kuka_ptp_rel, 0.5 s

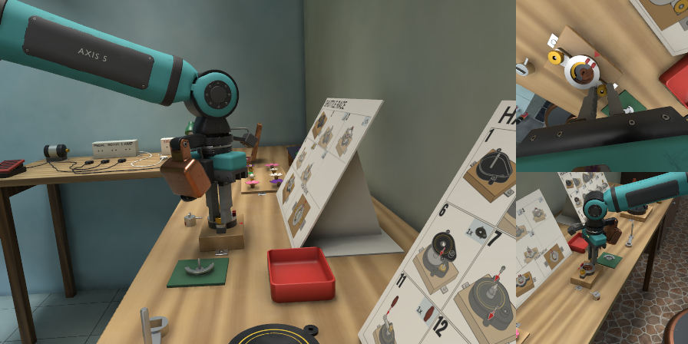R joints -37 2 107 0 70 149, 545 365 64, 1 0 -100, 93 -37 1, 18. Camera 776 -276 284, -23 95 -20, 97 22 -5

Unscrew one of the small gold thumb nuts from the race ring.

PTP_REL {A1 -0.03, A2 -0.02, A3 -0.05, A4 -0.03, A5 0.04, A6 -16.42}
GRIP(0.0)
